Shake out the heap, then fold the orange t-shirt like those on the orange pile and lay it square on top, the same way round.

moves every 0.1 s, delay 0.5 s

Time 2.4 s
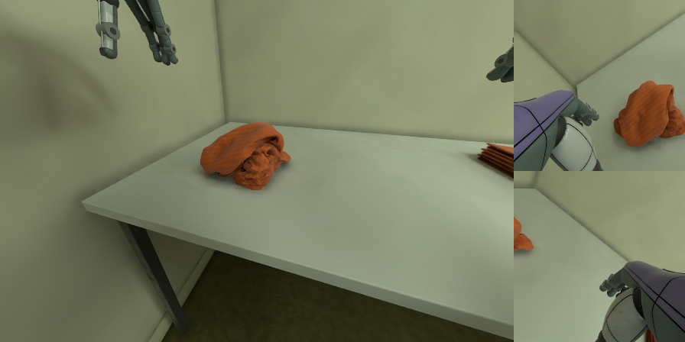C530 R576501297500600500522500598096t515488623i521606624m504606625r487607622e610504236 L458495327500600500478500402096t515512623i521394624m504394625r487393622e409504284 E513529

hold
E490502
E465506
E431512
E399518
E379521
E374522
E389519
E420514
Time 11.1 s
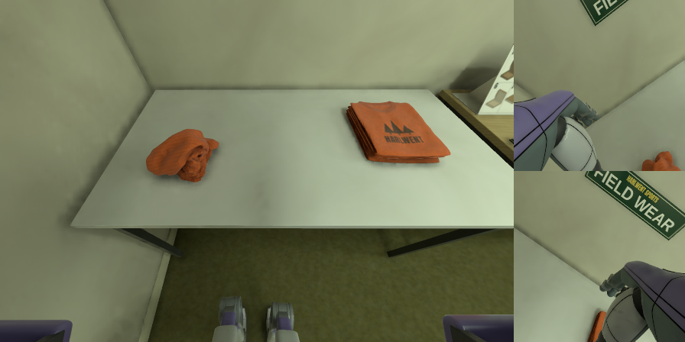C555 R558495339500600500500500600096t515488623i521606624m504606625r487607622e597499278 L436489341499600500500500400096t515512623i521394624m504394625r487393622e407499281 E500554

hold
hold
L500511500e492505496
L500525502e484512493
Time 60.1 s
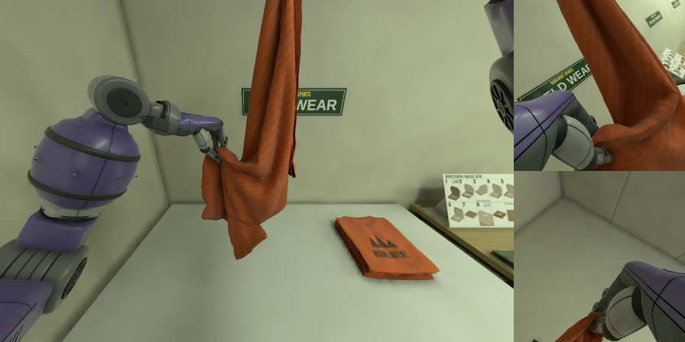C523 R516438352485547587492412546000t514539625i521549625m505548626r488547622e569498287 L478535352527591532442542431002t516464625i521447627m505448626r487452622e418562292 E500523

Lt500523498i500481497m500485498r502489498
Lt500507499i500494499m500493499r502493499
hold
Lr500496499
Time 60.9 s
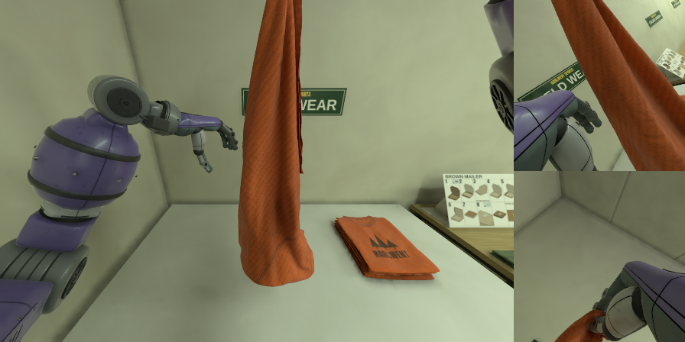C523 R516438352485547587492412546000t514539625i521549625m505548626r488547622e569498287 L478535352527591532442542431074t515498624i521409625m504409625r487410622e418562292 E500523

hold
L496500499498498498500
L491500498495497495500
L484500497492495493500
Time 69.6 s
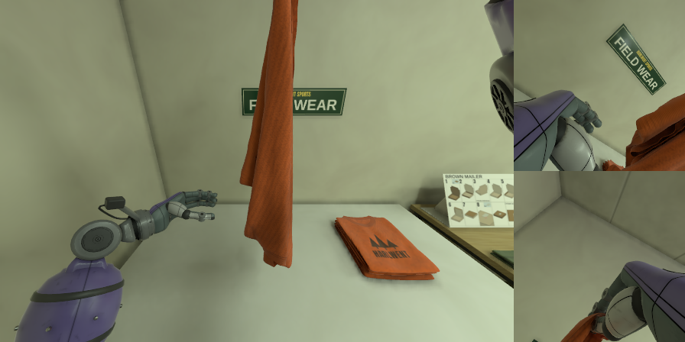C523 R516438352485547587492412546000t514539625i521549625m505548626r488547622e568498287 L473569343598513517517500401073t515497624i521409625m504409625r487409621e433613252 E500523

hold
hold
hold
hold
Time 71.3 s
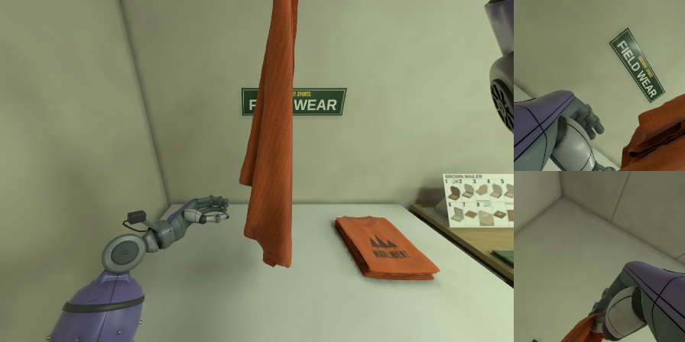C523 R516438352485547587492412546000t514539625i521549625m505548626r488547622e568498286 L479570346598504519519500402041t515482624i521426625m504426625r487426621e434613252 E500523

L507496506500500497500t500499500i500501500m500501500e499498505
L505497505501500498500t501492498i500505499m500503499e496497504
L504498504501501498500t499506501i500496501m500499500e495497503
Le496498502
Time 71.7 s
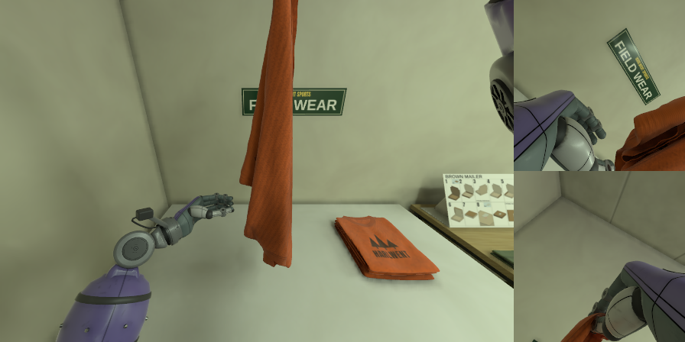C523 R516438352485547587492412546000t514539625i521549625m505548626r488547622e569498287 L482569349598499518518500402028t515476624i521433625m504432625r487432621e435612255 E500523

hold
hold
Li500499500
hold
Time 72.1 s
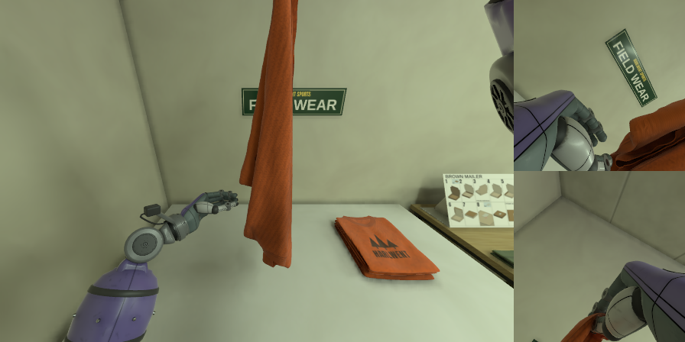C523 R516438352485547587492412546000t514539625i521549625m505548626r488547622e568498286 L484567351598495517517500401017t516468623i521438624m504435625r487432621e434611256 E500523

L503500500
L506500501
L511499502
L514499503e504499504
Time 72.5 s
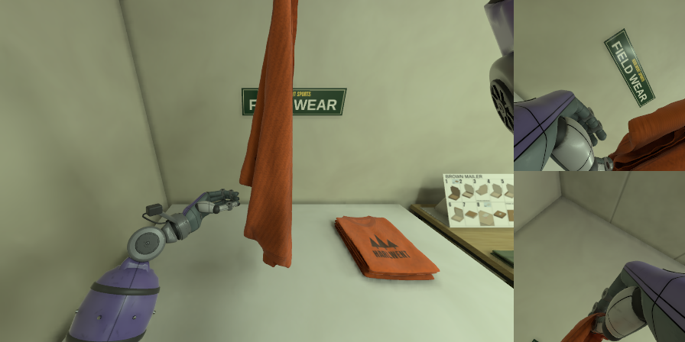C523 R516438352485547587492412546000t514539625i521549625m505548626r488547622e568498286 L485567352598495517517500401024t515473624i521434625m504434625r487432621e433611256 E500523

L516498503e498497505
L516499503e499497505
L517499503e505499505
L517499503e506499505
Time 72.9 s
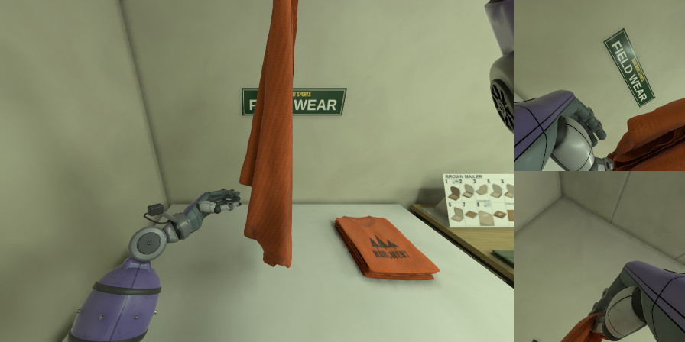C523 R516438352485547587492412546000t514539625i521549625m505548626r488547622e569498286 L486567352598495517517500401025t515473624i521433625m504434625r487432621e435611257 E500523

L518499503e501497506
L517498503500499500500e501497506
L516499503e502497506
L516499502e501497507
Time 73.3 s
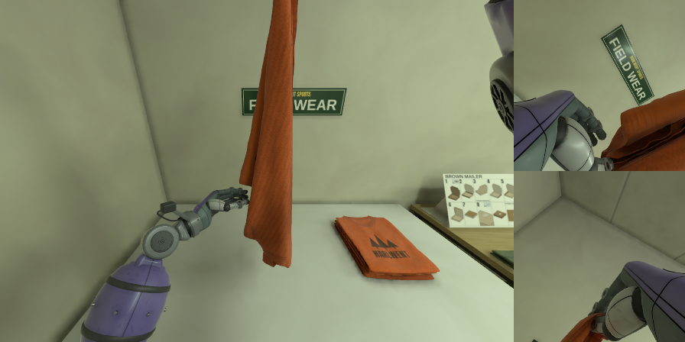C523 R516438352485547587492412546000t514539625i521549625m505548626r488547622e569498287 L493567353598495517517500401025t515473624i521433625m504434625r487432621e436610259 E500523

L517498502e503497507
L517499503e505497507
L514499503e504496507
L511499502e501497505
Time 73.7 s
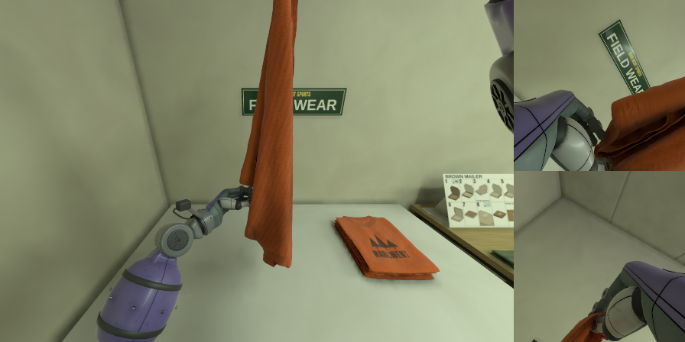C523 R516438352485547587492412546000t514539625i521549625m505548626r488547622e569498287 L500566354598495517517500402025t515473624i521433625m504434625r487432621e437609262 E500523

L506500501e500498503
Le500499502
hold
hold
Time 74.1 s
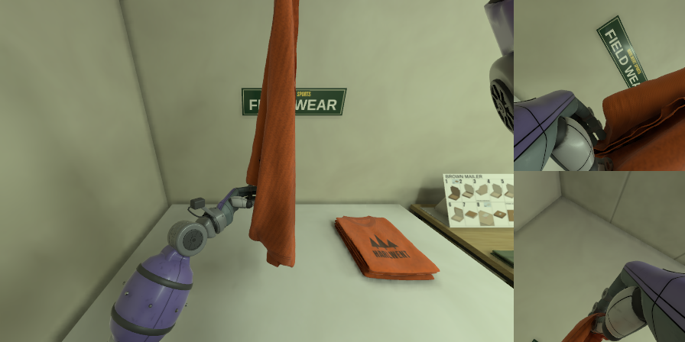C523 R516438352485547587492412546000t514539625i521549625m505548626r488547622e568498286 L507565356598495517517500401025t515473624i521433625m504434625r487432621e438608265 E500523

hold
hold
hold
hold
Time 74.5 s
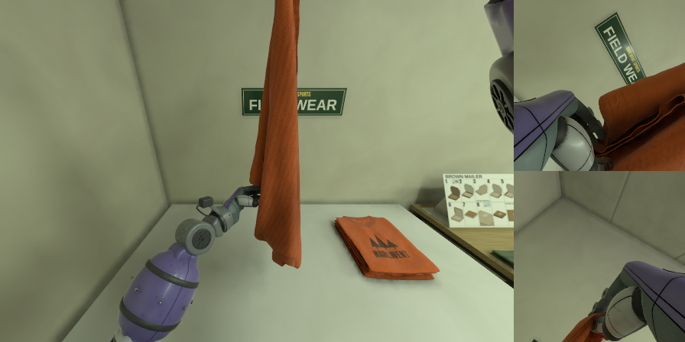C523 R516438352485547587492412546000t514539625i521549625m505548626r488547622e568498286 L509565356598495517517500402025t515473624i521433625m504434625r487432621e438607266 E500523

hold
hold
hold
hold
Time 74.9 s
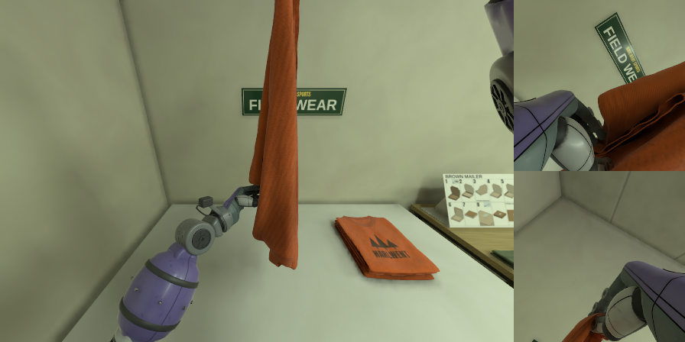C523 R516438352485547587492412546000t514539625i521549625m505548626r488547622e569498286 L509565356598495517517500402025t515473624i521433625m504434625r487432621e438607266 E500523

hold
hold
hold
hold
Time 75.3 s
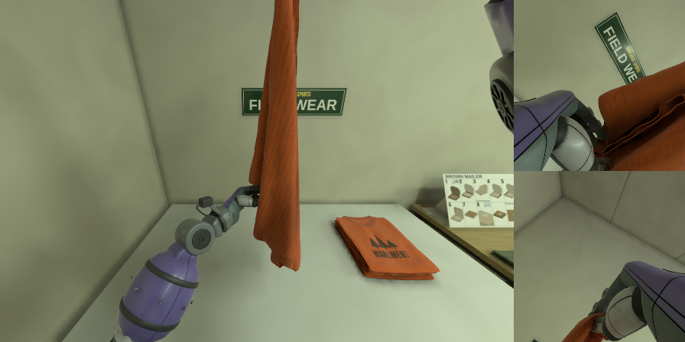C523 R516438352485547587492412546000t514539625i521549625m505548626r488547622e569498286 L509565356598495517517500402025t515473624i521433625m504434625r487432621e438607266 E500523

hold
hold
hold
hold
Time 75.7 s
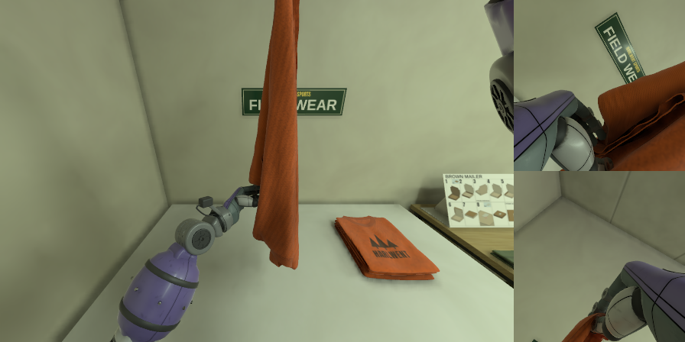C523 R516438352485547587492412546000t514539625i521549625m505548626r488547622e569498286 L509565356598495517517500402025t515473624i521433625m504434625r487432621e438607266 E500523

hold
hold
L502500499500495500500e507504496
L503500499500491500500e515508492
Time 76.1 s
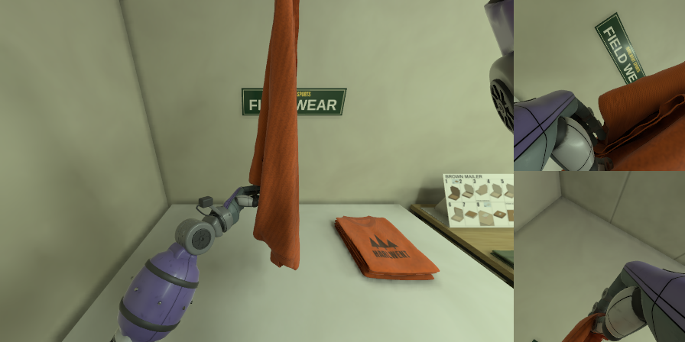C523 R516438352485547587492412546000t514539625i521549625m505548626r488547622e568498286 L509565356598495517517500402025t515473624i521433625m504434625r487432621e438607266 E500523

L505500498500488500500e521509489
L505500498500488500500e523509489
L504499498500488500500e524508489
L503501499499489500500e523507490
L502499500500493500500
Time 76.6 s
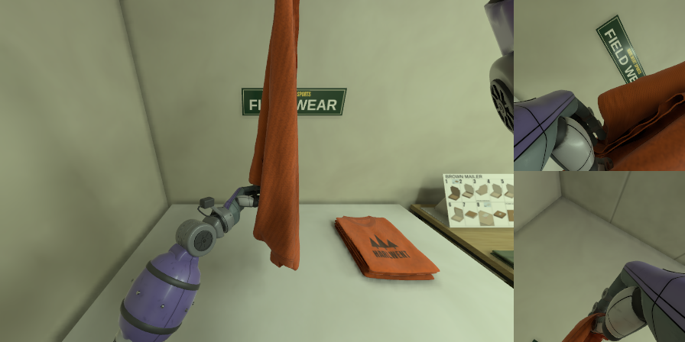C523 R516438352485547587492412546000t514539625i521549625m505548626r488547622e569498286 L510565356597495523523500403025t515473624i521433625m504434625r487432621e441609264 E500523

hold
hold
hold
Lt500497500i500503500m500503500r500503500
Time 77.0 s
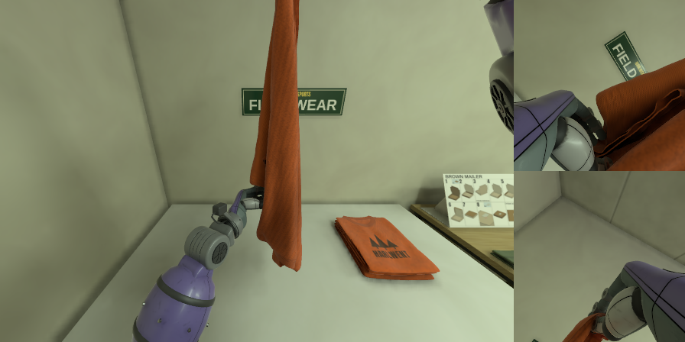C523 R516438352485547587492412546000t514539625i521549625m505548626r488547622e568498286 L511565356592495539539500408025t515473624i521433625m504434625r487433621e450612259 E500523

Lt500496500i500504500m500504500r500505500
Li500504500m500504500
Lt500497500i500505500m500504500r500505500
Lt500497500i500505500m500504500r500505500
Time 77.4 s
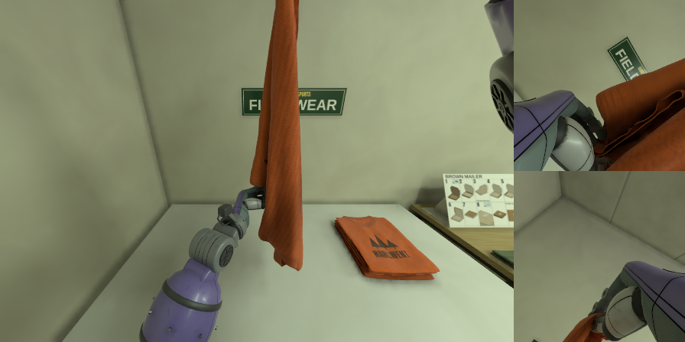C523 R516438352485547587492412546000t514539625i521549625m505548626r488547622e569498286 L511565356591495542542500409025t515473624i521433625m504434625r487433621e452612259 E500523

Li500505500m500504500r500505500
Lt500497500i500505500m500504500r500505500
Lt500497500i500505500m500504500r500505500
Lt500497500i500505500m500504500r500505500
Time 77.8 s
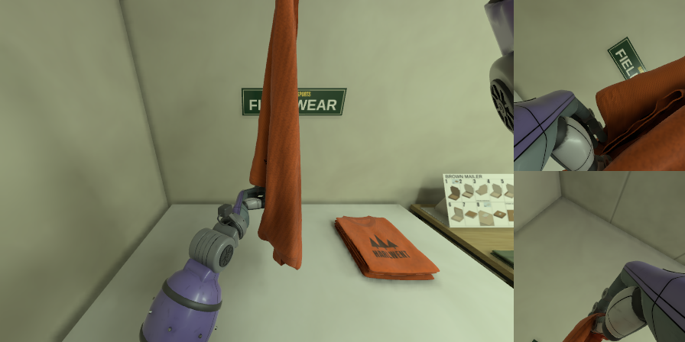C523 R516438352485547587492412546000t514539625i521549625m505548626r488547622e568498287 L511565356591495542542500409017t515470624i521437625m504438625r487437621e452612259 E500523

Lt500497500i500505500m500505500r500505500
Lt500497500i500506499m500505500r500505500
Lt500496500i500506499m500505500r500505500
Lt500496500i500505499m500505500r500504500
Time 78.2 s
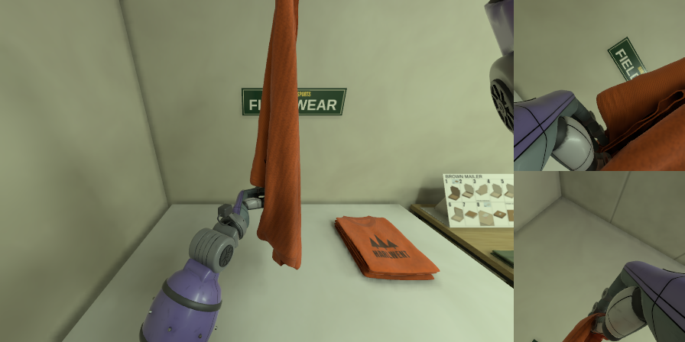C523 R516438352485547587492412546000t514539625i521549625m505548626r488547622e568498286 L511565356591495542542500409007t515466624i521444626m504443625r487444622e452612259 E500523

Lt500495500m500505500r500503500
Lt500493500
Lm500501499
Lt502479492i498512495m501507496
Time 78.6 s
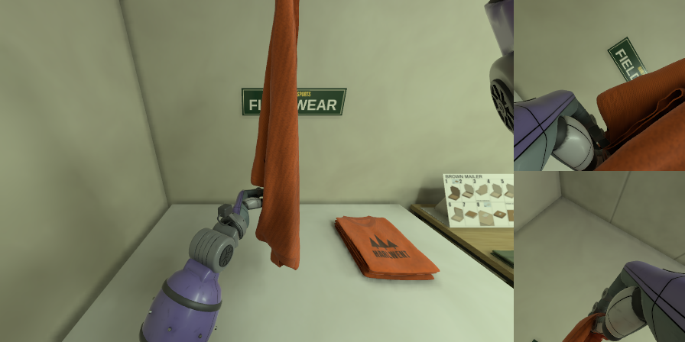C523 R516438352485547587492412546000t514539625i521549625m505548626r488547622e568498286 L511565356591495542542500409000t515464624i521449626m504449625r487450622e452612259 E500523

Lt505465483i497521490m501511494
Lt506458475i497526486m502514492
hold
hold
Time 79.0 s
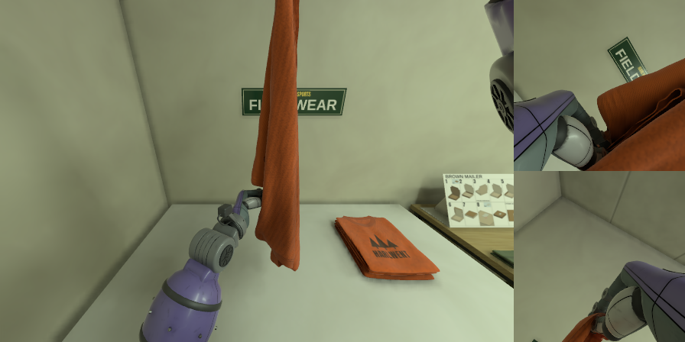C523 R516438352485547587492412546000t514539625i521549625m505548626r488547622e568498286 L511565356591495542542500409000t514463626i521450626m504451626r487453622e452612259 E500523

Lt508461477
Lt508462478
Lm503514492
hold
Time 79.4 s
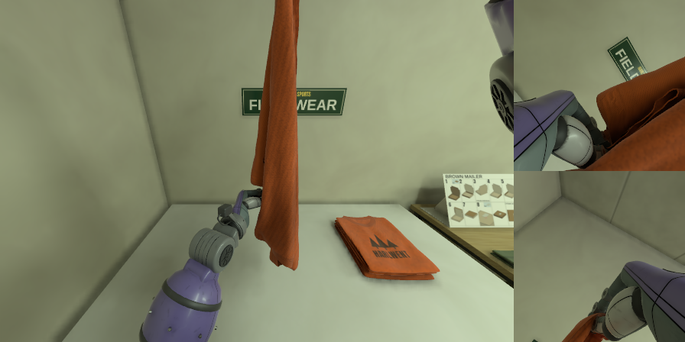C523 R516438352485547587492412546000t514539625i521549625m505548626r488547622e568498287 L511565356591495542542500409000t513459624i521451625m503452626r487453622e452612259 E500523

hold
hold
L495500499500501500500e486498503
L488500497500503501500e471496505
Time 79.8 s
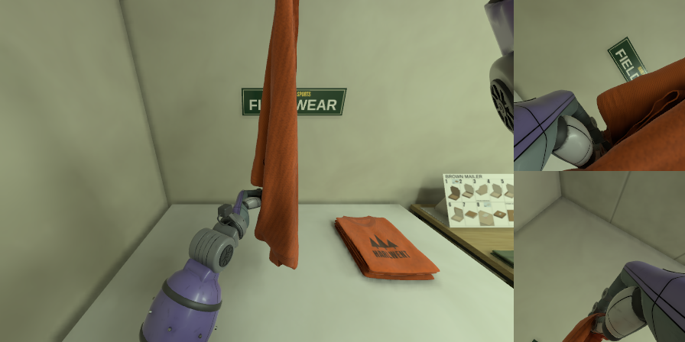C523 R516438352485547587492412546000t514539625i521549625m505548626r488547622e568498286 L511565356591495542542500409000t513457624i521451625m503451626r487453622e452612259 E500523

L479501496499506502500
L474501495499508502500
L472500495499509502500
L472500494499509503500
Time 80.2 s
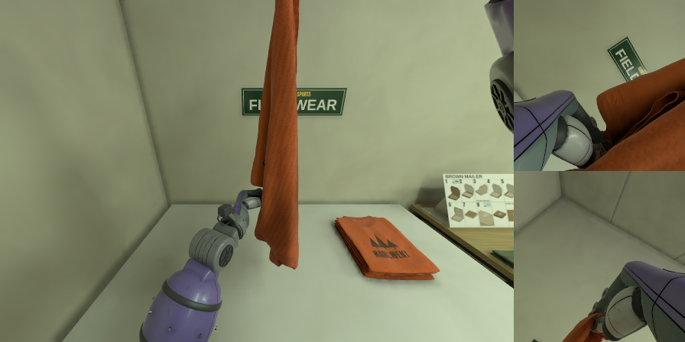C523 R516438352485547587492412546000t514539625i521549625m505548626r488547622e568498287 L511565356591495541541500409000t513457624i521451625m504451627r487453622e450612259 E500523

L472500494499508504500
L472500494499507504500
L473499493499506504500
L473499493499505505500e456470495
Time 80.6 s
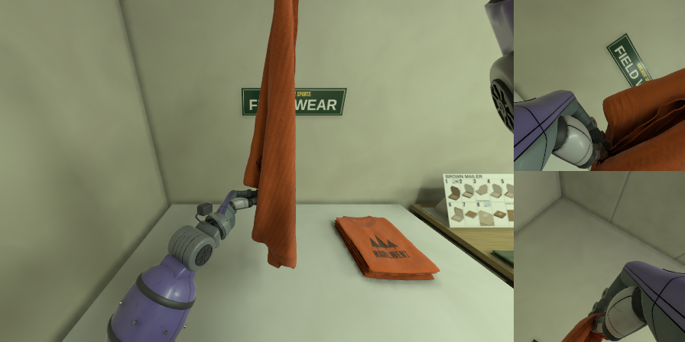C523 R516438352485547587492412546000t514539625i521549625m505548626r488547622e569498286 L503566354594497534534500406000t513457624i521451625m504450627r487453622e437610261 E500523

L478500494499505505500e464472495
L484500496499504503500e476479496
L492500498e488489498
hold
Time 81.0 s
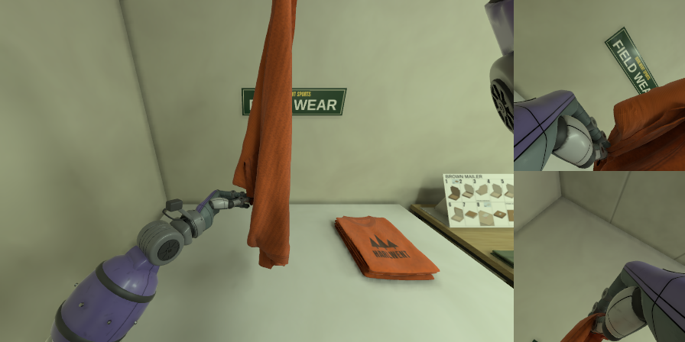C523 R516438352485547587492412546000t514539625i521549625m505548626r488547622e569498286 L490566351597504522522500403000t513456623i521451625m504450627r487453622e411599260 E500523

hold
hold
hold
hold
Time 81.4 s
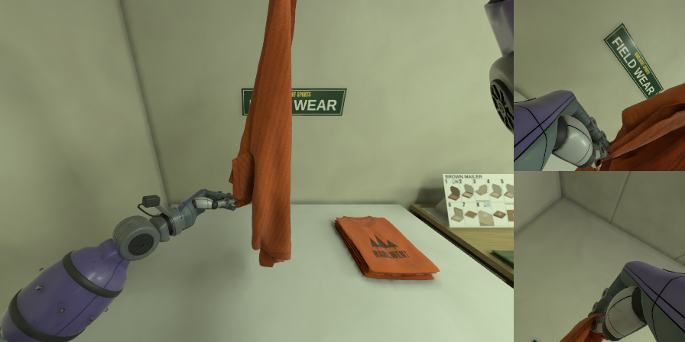C523 R516438352485547587492412546000t514539625i521549625m505548626r488547622e569498287 L483566349598508517517499402000t513456623i521451625m504450627r487453622e400590259 E500523

hold
hold
hold
hold
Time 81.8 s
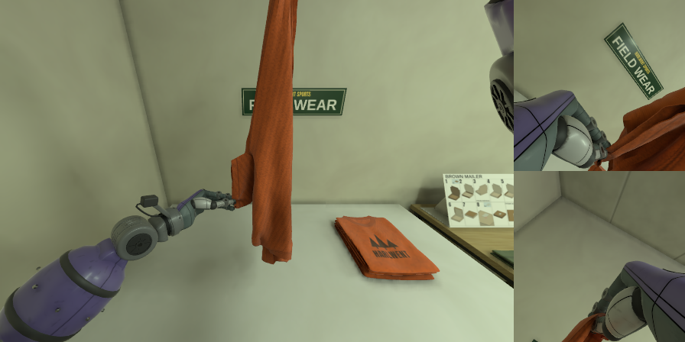C523 R516438352485547587492412546000t514539625i521549625m505548626r488547622e569498287 L483566349598508517517500402000t513456623i521451625m504450627r487453622e400590259 E500523

hold
hold
hold
hold
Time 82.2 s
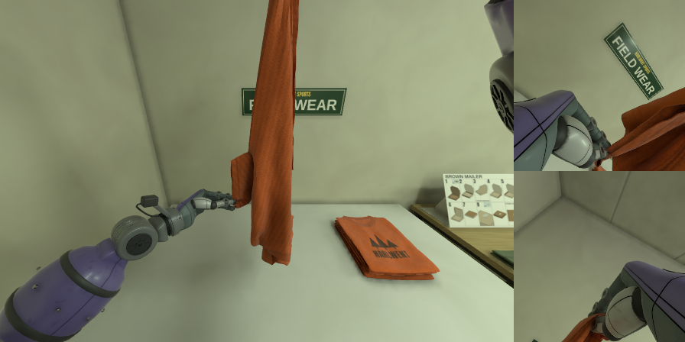C523 R516438352485547587492412546000t514539625i521549625m505548626r488547622e568498287 L483566349598508517517500402000t513456623i521451625m504450627r487453622e400590259 E500523

hold
hold
hold
hold
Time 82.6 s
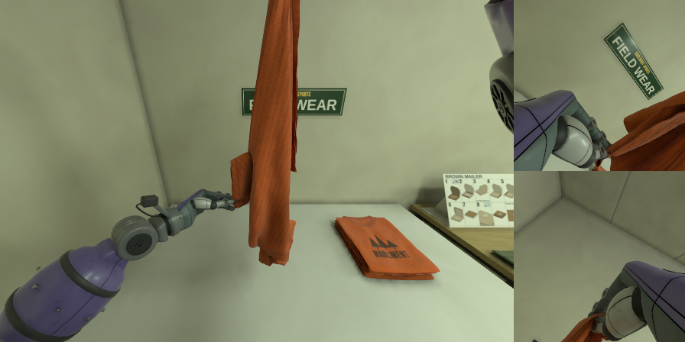C523 R516438352485547587492412546000t514539625i521549625m505548626r488547622e569498287 L483566349598508517517500402000t513456623i521451625m504450627r487453622e400590259 E500523

hold
hold
hold
hold
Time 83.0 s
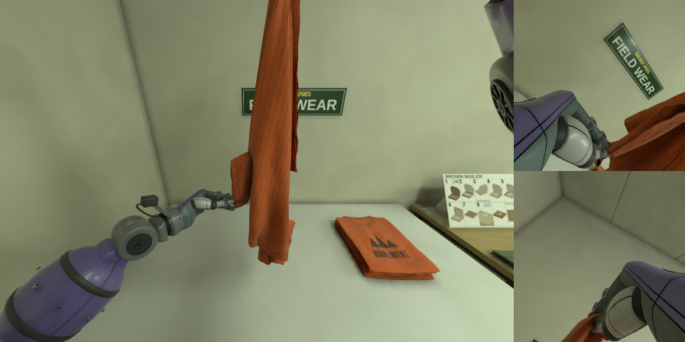C523 R516438352485547587492412546000t514539625i521549625m505548626r488547622e569498287 L483566349598508517517500402000t513456623i521451625m504450627r487453622e400590259 E500523

hold
hold
hold
hold
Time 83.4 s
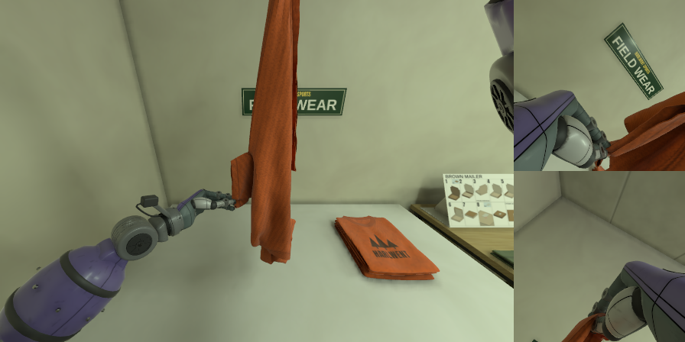C523 R516438352485547587492412546000t514539625i521549625m505548626r488547622e569498287 L483566349598508517517500402000t513456623i521451625m504450627r487453622e400590259 E500523

hold
L504500499501494499500
L507501499502487498500
L508501499501483497500
L507500500501483497500
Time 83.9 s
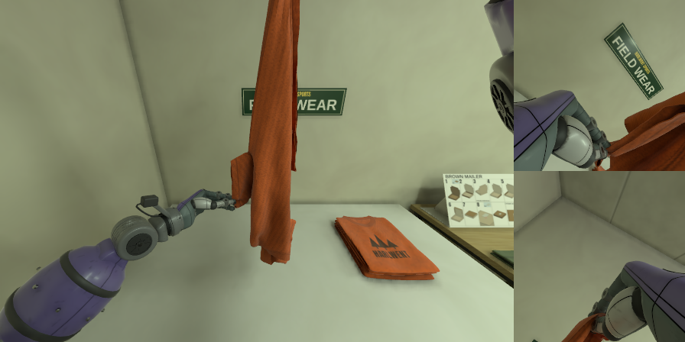C523 R516438352485547587492412546000t514539625i521549625m505548626r488547622e569498287 L483566349598508517517500402000t513456623i521451625m504450627r487453622e400590259 E500523

L504500500501489498500
hold
hold
hold
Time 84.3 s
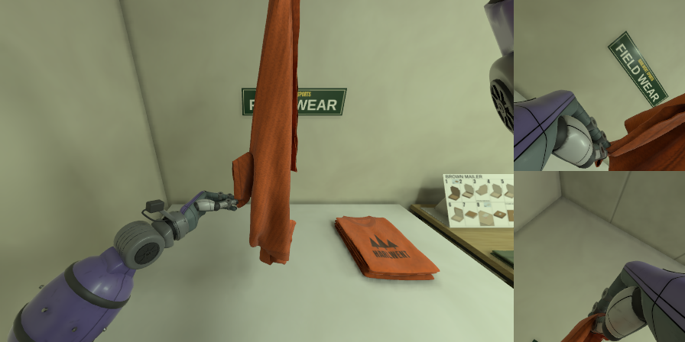C523 R516438352485547587492412546000t514539625i521549625m505548626r488547622e569498287 L485566349595506532532501405000t513456623i521451625m504450627r487453622e411601256 E500523

L503499501
L506499502t506470484i497519491m501511493r500497500
L507499503t504491494i499503497m500497497r499489501
L507499503499500499500t502511500i500488501m499490497r500484501
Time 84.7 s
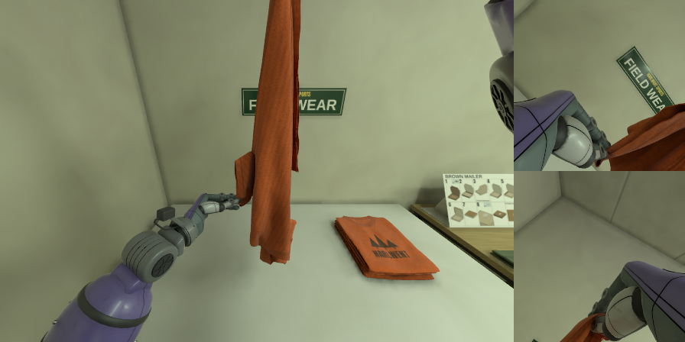C523 R516438352485547587492412546000t514539625i521549625m505548626r488547622e569498286 L486566350591504541541501409000t513456623i521451625m504450627r487453622e419607254 E500523

L507498503t502517501i500482501m498487500r500483500
L507498503t503519502i499480500m498485500
L506498503t501511501i499490499m499491500
L506499502t500503500i499498499
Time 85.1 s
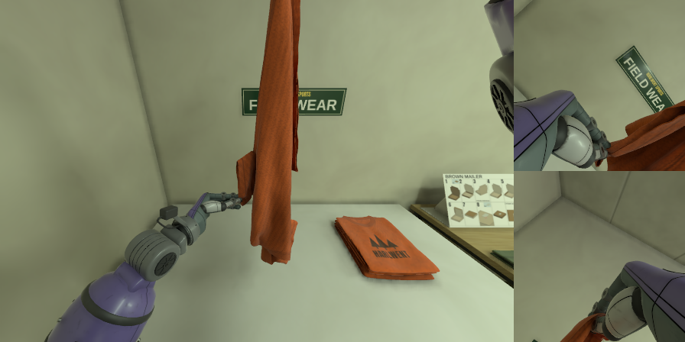C523 R516438352485547587492412546000t514539625i521549625m505548626r488547622e568498287 L488566350591504540540501409000t513456623i522451625m507449627r487450622e421607255 E500523

L507499502500501500500i500502500
L507499503
L504499502m501501501
hold
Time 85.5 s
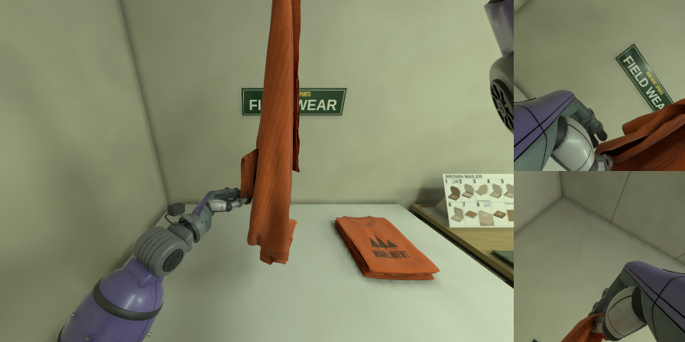C523 R516438352485547587492412546000t514539625i521549625m505548626r488547622e568498287 L490565352591503540540500409027t515474624i521431625m504433625r487433622e424607257 E500523

hold
hold
hold
hold
